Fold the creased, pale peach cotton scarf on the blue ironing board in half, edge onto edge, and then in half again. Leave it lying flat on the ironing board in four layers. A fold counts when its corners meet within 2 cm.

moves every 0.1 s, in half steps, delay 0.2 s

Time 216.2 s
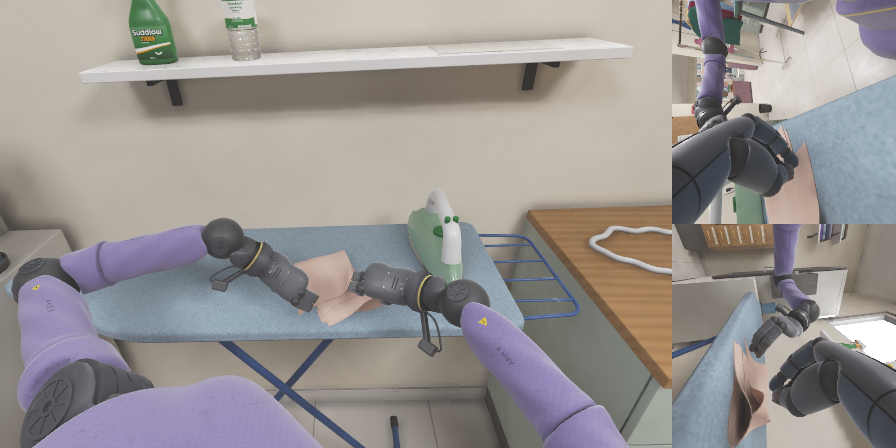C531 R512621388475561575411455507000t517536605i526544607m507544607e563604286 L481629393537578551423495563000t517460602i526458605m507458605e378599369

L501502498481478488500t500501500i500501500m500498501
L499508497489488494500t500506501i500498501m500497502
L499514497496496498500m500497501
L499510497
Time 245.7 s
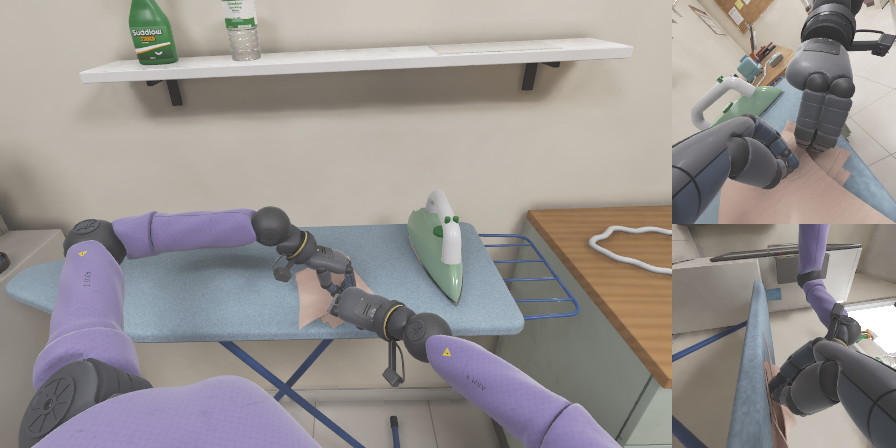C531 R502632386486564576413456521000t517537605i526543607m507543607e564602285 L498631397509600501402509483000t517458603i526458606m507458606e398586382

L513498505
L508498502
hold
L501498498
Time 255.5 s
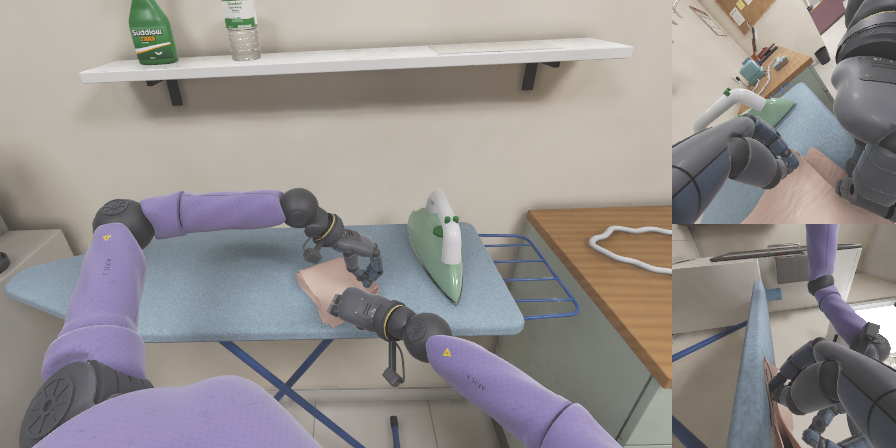C531 R502632386486564576413456521000t517537605i526543607m507543607e564602285 L510623399509600501402509483000t517458603i526458606m507458606e410579385

Lt500492496i500506496m500502498
Lt500496498i500504498m500501500
Lt499499499i500503499m500501500
Lt499503500i500501500m500500501
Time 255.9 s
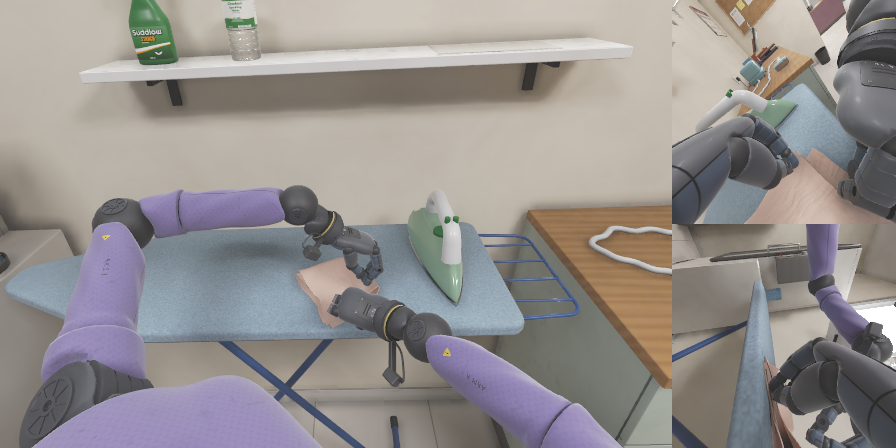C531 R502632386486564576413456521000t517537605i526543607m507543607e564602285 L510623399509600501402509483000t517459603i526456606m507456606e410579385

hold
Lt500502500
Lt500502500i500501500m500499500
Lm500499500
hold
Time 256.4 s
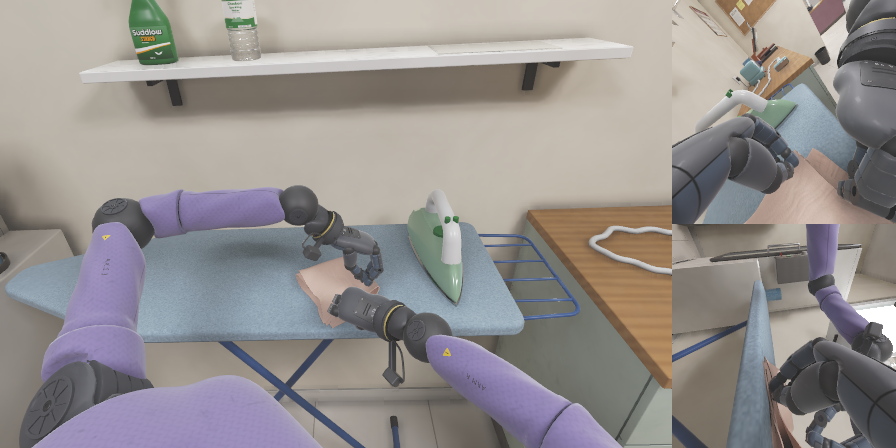C531 R502632386486564576413456521000t517537605i526543607m507543607e564602285 L510623399509600501402509483000t517462603i526456607m507456607e410579385

hold
hold
Li500500499
hold
Lt500502500
Li500500501m500499501
Li500500501
Li500500501
Li500500499
Li500500499m500499500
hold
hold
Li500501499
hold
Lt500500501
hold
hold
Li500502499
hold
Lm500501500
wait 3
L504500509
L508504520
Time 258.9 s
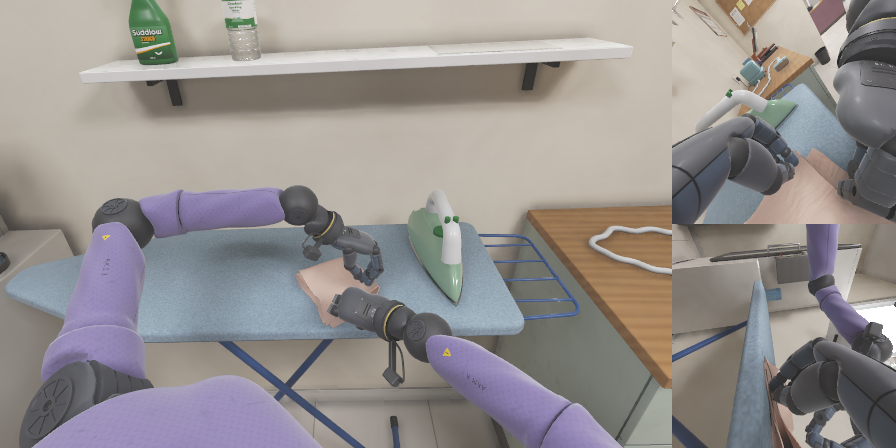C531 R502632386486564576413456521000t517537605i526543607m507543607e564602285 L510623399509600501402509483000t517462603i526455607m507455607e410579385

L509514518
L508524511
L506528505
L506528501t500499500i500503499m500502500
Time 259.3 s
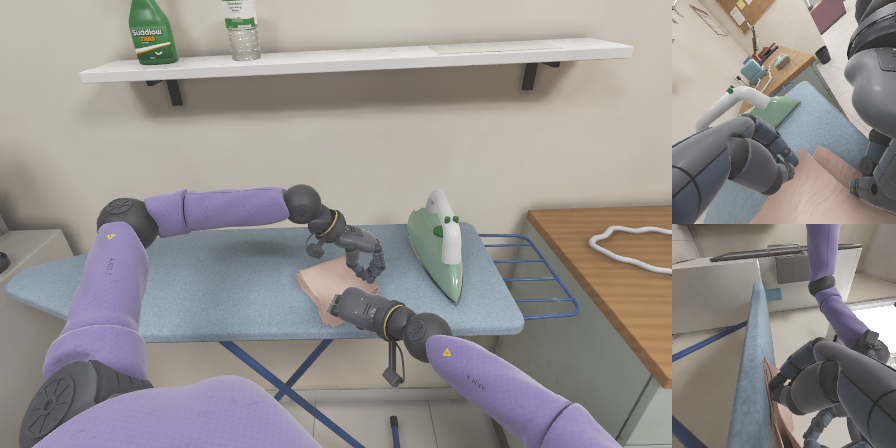C531 R502632386486564576413456521000t517537605i526543607m507543607e564602285 L511625403509600501402509483000t517462603i526455607m507455607e412580385

L503522499t501487495i500512494m500507497
L503514499t503475487i500520487m500512494e510494503
L501508498t505469481i500524483m500514492
hold
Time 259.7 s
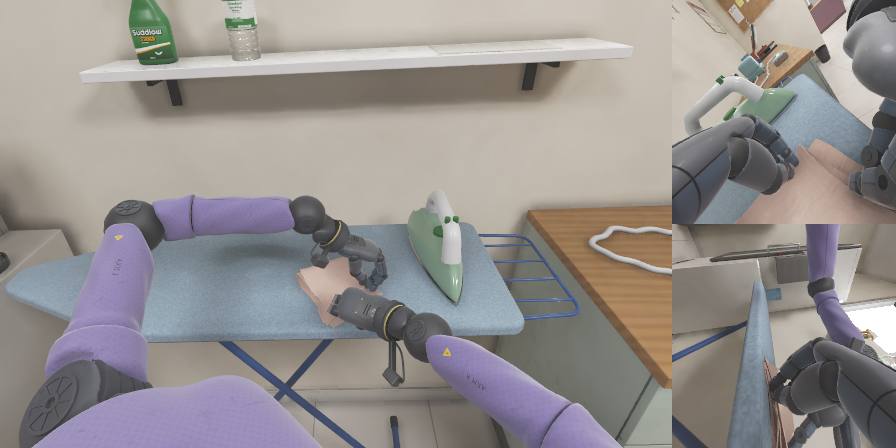C531 R502632386486564576413456521000t517537605i526543607m507543607e564602285 L512631404509600501402509483000t517461603i526457607m507457607e414581386

L502500492
L504500488
L506500485t505472482m500513492
L506500483
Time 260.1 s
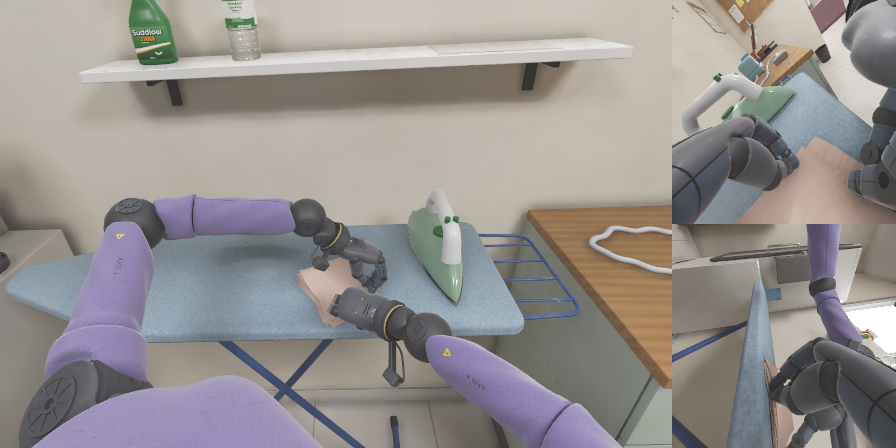C531 R502632386486564576413456521000t517537605i526542606m507543606e564602285 L513632403509600501402509482000t517458603i526458606m507458606e414580386

L506500483
L508500484i500522484
L508500484t505472482
L506500483
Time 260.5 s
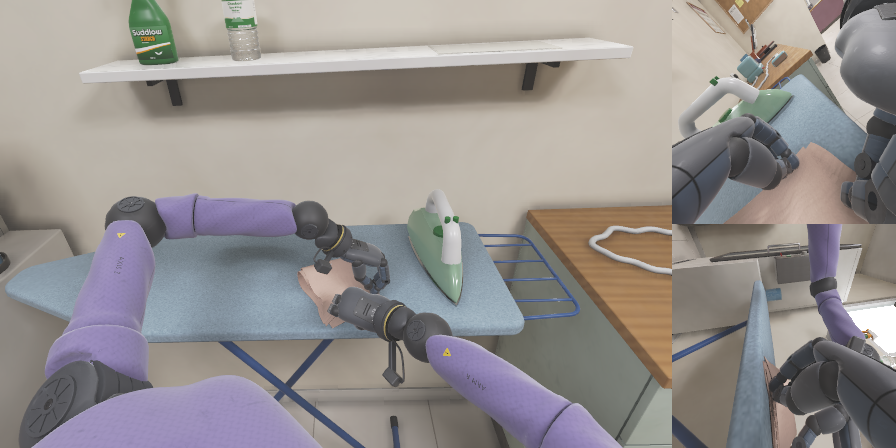C531 R502632386486564576413456521000t517537605i526543606m507543606e564602285 L514632401509600501402509482000t517458603i526458606m507458606e415579386

hold
hold
hold
hold
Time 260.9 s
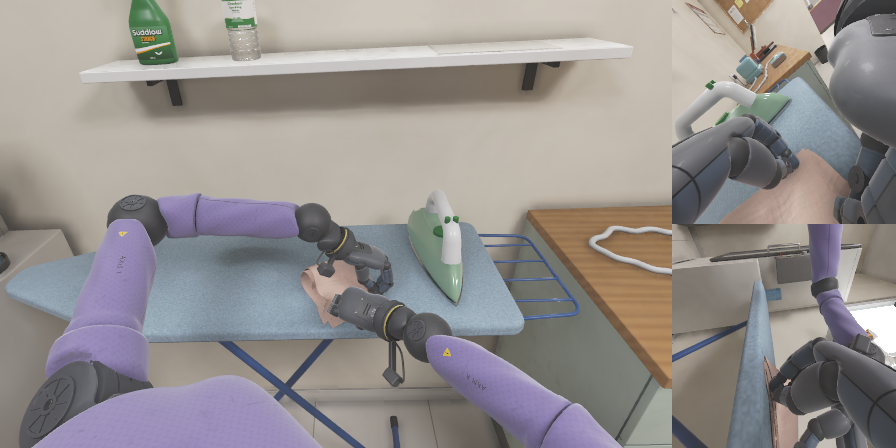C531 R502632386486564576413456521000t517537605i526543606m507543606e564602285 L515632399509600501402509483000t517458603i526458606m507458606e416579386

hold
L500500496
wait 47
L500470496
L496442498
Rm500495498 L487436511
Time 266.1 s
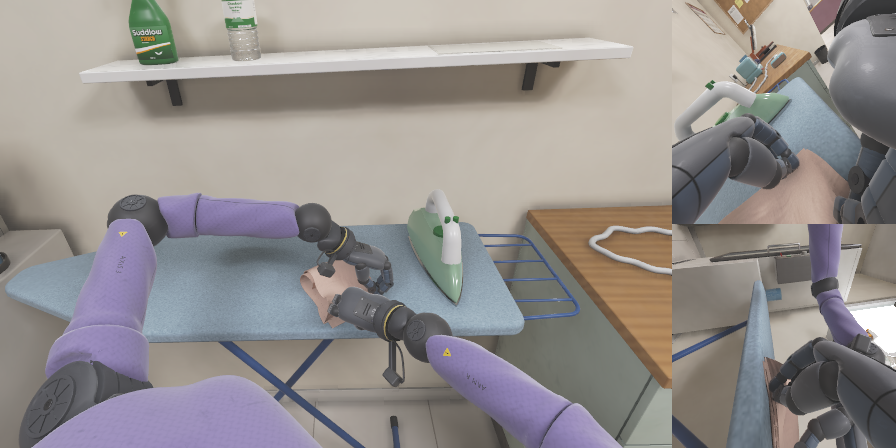C531 R502632386486564576413456521000t517537605i526543606m507543606e564602285 L515631399509600501402509483000t517458603i526458606m507458606e416578386

L475450530
L470464545
L467474551t501491497i500508496m500503498
L464486553t500495498i500505497m500501499
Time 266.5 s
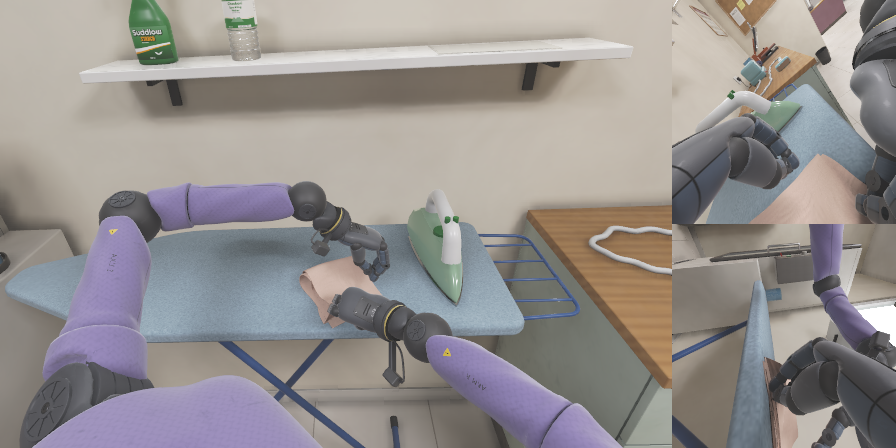C531 R502632386486564576413456521000t517537605i526543606m507543606e564602285 L511619405509600501402509483000t517458603i526458606m507458606e412576384

L464492553t499499499i500502499m500500499
L471496543t500501499i500502499m500500499
L480496530t500503500i500501500m500500499
L490496515m500501500
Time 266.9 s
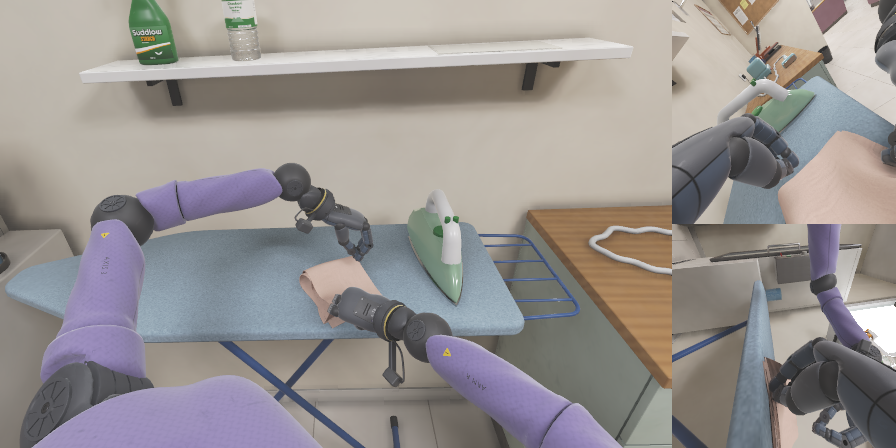C531 R502632386486564576413456521000t517537605i526543606m507543606e564602285 L504618417509600501402509483000t517459603i526455607m507455607e409578384

Lt500502500m500501500
Lt500502500m500500499
Li500501499m500499500
Lm500499500
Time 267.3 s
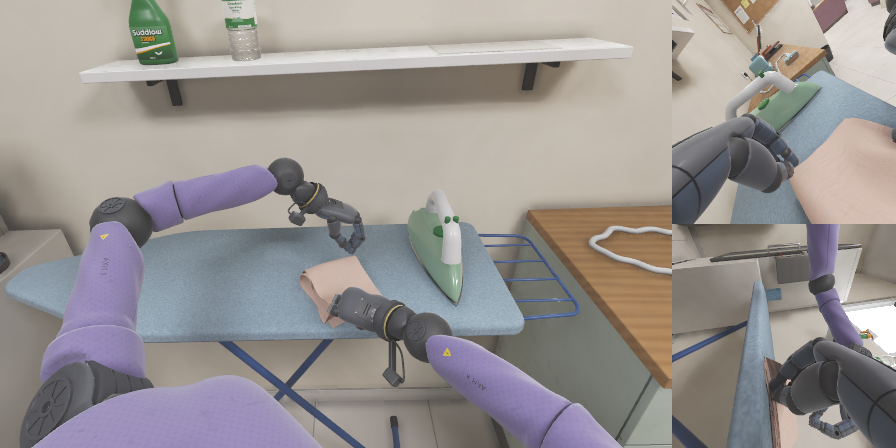C531 R502632386486564576413456521000t517537605i526543606m507543607e564602285 L502618419509600501402509482000t517461603i526456607m507456607e409579384

hold
hold
hold
Lt501502500
Li500501500
Li500501500
Li500501500
Li500499500
Li500499500
Lt500502500
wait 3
Li500501500
hold
Lt501500501
hold
hold
Lm500501499
hold
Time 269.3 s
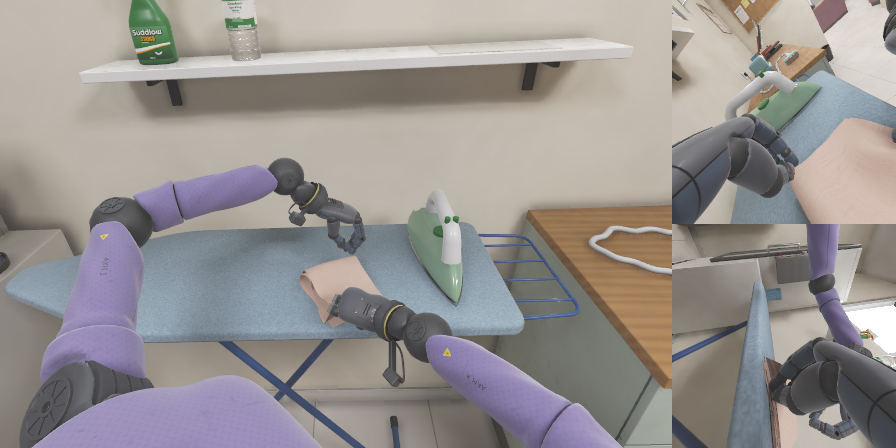C531 R502632385486564576413456521000t517537605i526543606m507543607e564602285 L502618419509600501402509482000t517463603i526456607m507456607e409579384

Lt501500500
hold
Li500501499
hold
hold
hold
Lm500502500
hold
hold
hold
hold
Lm500502499
hold
hold
hold
hold
Li500501500
hold
Lm500503499
hold
hold
Lm500502499
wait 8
L473500482
L444504469
L431506464
L437512465
L455518474
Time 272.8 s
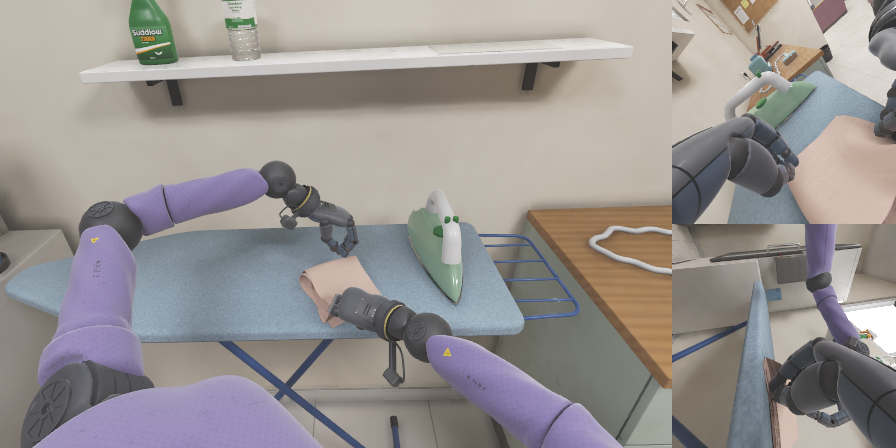C531 R502632386486564576413456521000t517537605i526542606m507542606e564602285 L493619414509600501402509482000t517463603i526456607m507456607e399582381

L473524486
L488524498
L493522505t500499500i500502499m500503499
L493516510t502487495i500511494m500508496
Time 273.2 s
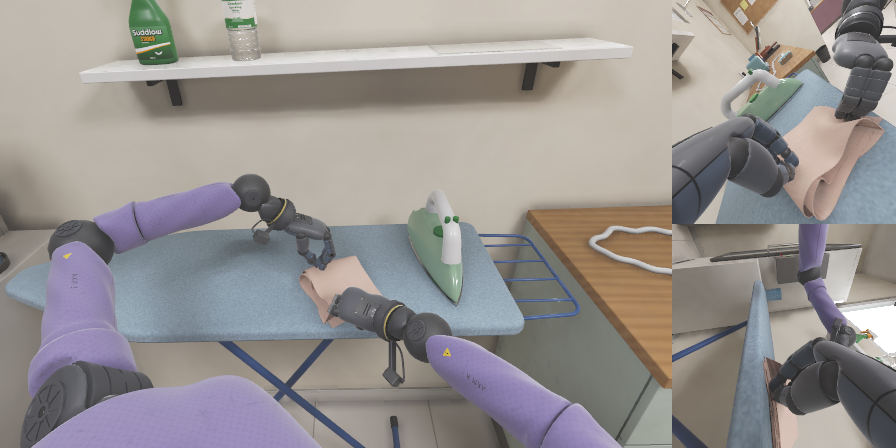C531 R502632385486564576413456521000t517537605i526543607m507543607e564602285 L486624411509600501402509483000t517463603i526456607m507456607e392587379

L492512512t503474488i500519488m500512494
L491512513t505468482i500523484m500514492
L492514512i500522484
L493514510
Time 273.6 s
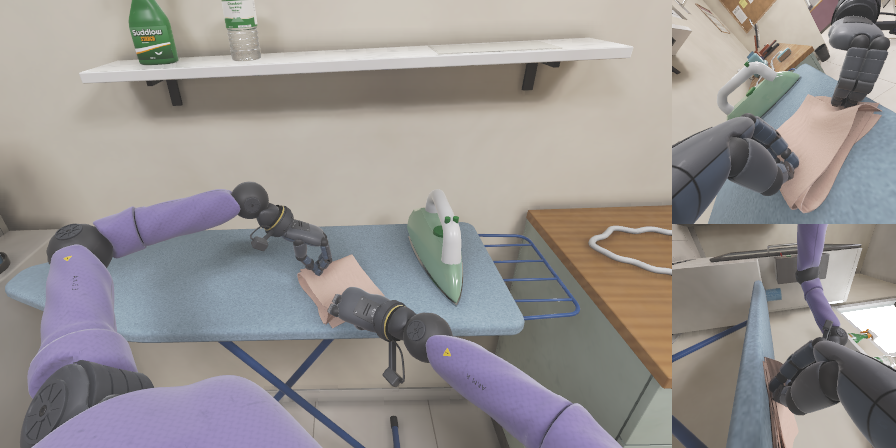C531 R502632385486564576413456521000t517537605i526542607m507542607e564602285 L485627414509600501402509482000t517460603i526458606m507458606e392588379

L495514509i500522484
L496512507t505472482
L495508504
L497504501
